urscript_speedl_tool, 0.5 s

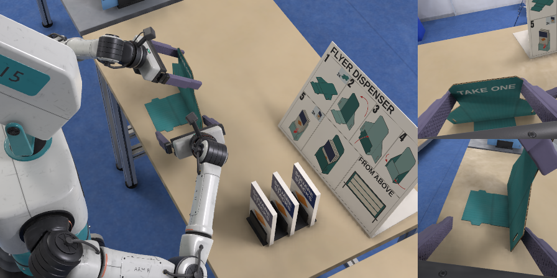R -92 1528 1172, -32 58 75, 92 0 39, 128. L -77 1413 1289, 71 63 31, 39 0 -92, 115. Base. Camera 1573, -1 80 60, 100 1 0

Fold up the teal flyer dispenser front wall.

speedl(in_tool([0.037, -0.003, 0.132, 0.00, 0.02, -0.01]), a=5) # right
rq_move(0) # right
speedl(in_tool([0.000, 0.000, 0.000, 0.00, 0.00, 0.00]), a=5) # left
rq_move(37) # left
set_base([0.000, 0.000, 0.000])
